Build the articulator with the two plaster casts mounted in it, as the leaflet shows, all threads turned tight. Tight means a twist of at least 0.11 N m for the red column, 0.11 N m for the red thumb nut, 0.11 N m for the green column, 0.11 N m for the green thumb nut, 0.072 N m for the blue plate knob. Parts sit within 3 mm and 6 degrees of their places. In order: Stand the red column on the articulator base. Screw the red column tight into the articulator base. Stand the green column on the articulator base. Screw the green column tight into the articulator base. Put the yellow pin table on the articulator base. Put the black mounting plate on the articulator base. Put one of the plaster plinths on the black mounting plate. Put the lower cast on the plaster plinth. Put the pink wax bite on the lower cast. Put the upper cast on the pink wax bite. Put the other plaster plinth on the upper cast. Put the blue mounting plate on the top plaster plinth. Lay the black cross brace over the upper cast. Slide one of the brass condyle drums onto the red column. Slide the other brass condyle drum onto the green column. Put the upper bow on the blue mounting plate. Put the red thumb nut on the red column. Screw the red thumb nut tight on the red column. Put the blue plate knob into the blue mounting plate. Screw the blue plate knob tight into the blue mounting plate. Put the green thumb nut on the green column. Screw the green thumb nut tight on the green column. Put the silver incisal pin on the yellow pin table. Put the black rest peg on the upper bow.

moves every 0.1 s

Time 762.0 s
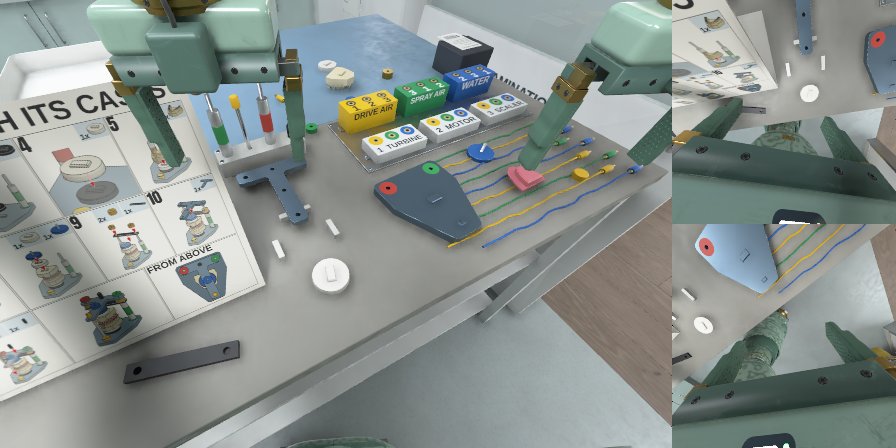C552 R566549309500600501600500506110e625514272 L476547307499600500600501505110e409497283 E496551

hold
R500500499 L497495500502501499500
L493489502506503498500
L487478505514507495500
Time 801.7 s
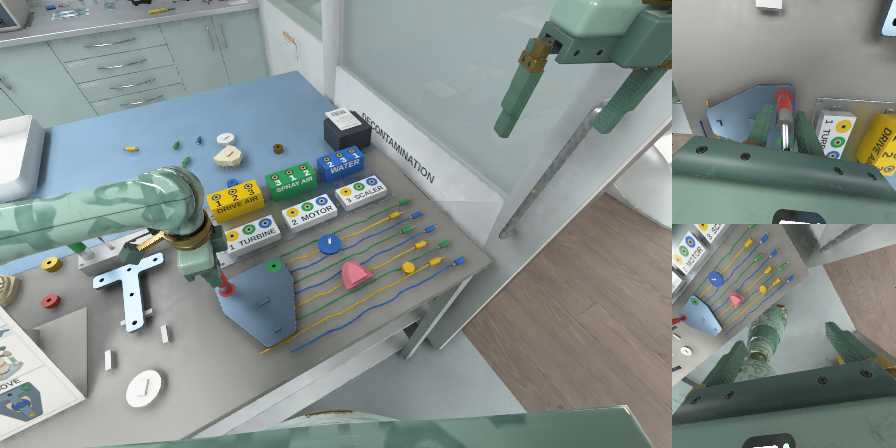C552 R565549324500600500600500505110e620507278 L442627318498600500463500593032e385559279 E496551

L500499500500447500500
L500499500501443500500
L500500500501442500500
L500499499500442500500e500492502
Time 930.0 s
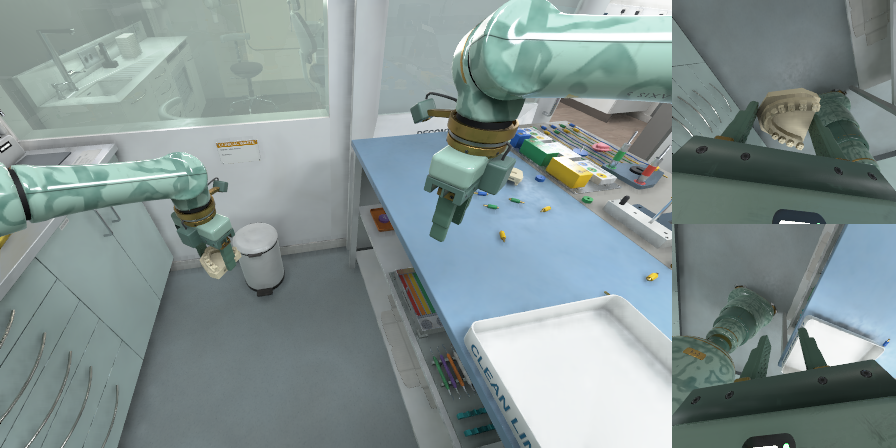C542 R541571326500600500570500571040e604514290 L436622354500600500588500453070e399544297 E500542

B525504498
B526504498
B526504498
B527505498
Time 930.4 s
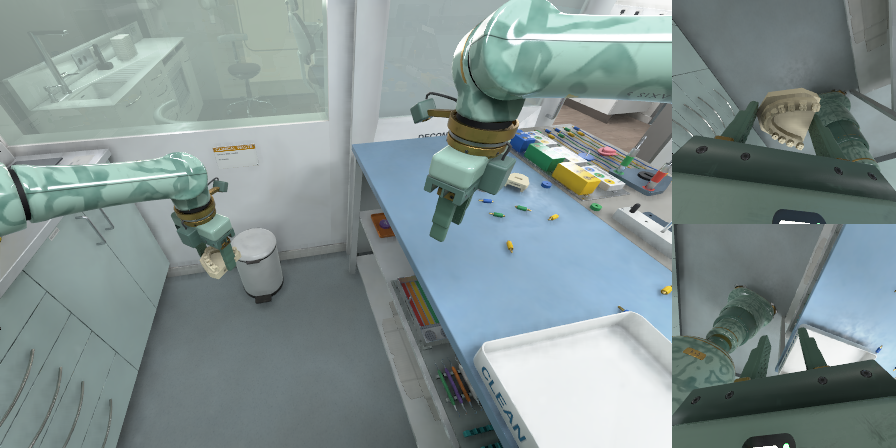C542 R541571326500600500570500571040e604514290 L436622354500600500588500453070e399544297 E500542

B527505498
B526504498
B526504498
B525504497
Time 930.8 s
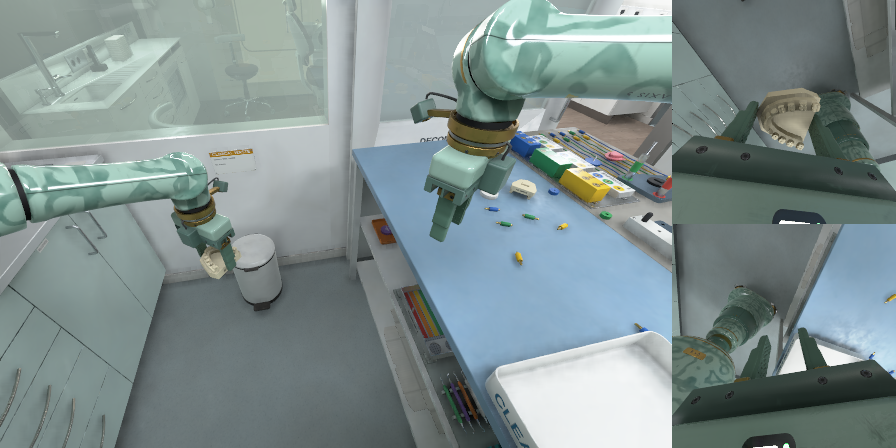C542 R541571326500600500570500571040e604514290 L436622354500600500588500453070e399544297 E500542

B524504497
B524504498
B523504499
B521503499
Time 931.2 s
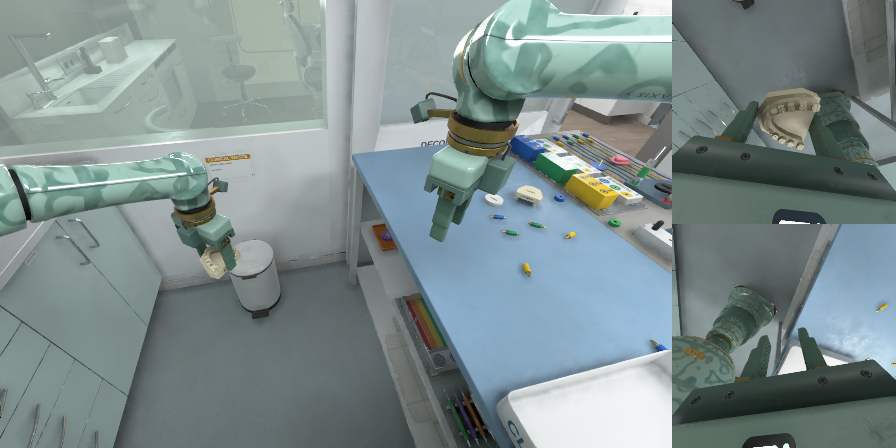C542 R541571326500600500570500571040e604514289 L436622354500600500588500453070e400544297 E500542

B520503498
B519503498
B517503498
B515503499
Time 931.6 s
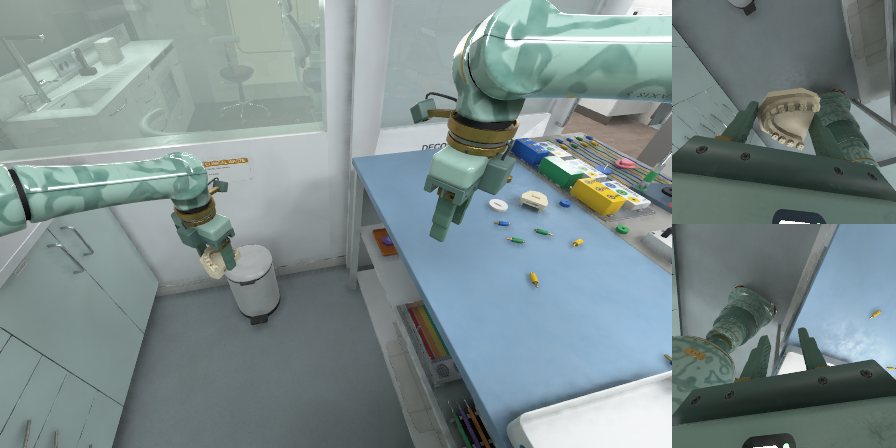C542 R541571326500600500570500571040e604514289 L436622354500600500588500453070e399544296 E500542

B513502499
B511501499
B509501499
B507502499
